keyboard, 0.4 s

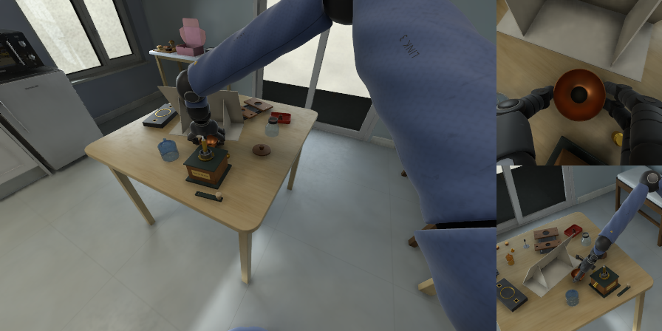R -188 511 726, -7 86 50, 99 0 13, 80, tips 0 -53 177, 15 51 178, -15 47 178. Base. Camera 554, 0 68 74, 100 0 0

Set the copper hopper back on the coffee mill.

> r23 x16 thumb 0 1 -1 index 0 -1 -1 middle 0 -2 -1
